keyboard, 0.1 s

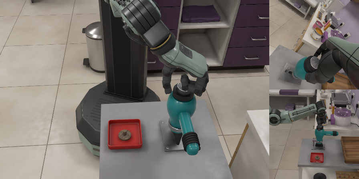R 139 530 564, 0 100 -1, 100 0 -10, 42, tips 20 14 149, 19 98 150, 8 52 89, -13 48 80. Base. Camera 747, 0 68 73, 100 0 0

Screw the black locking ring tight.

> q7 x1
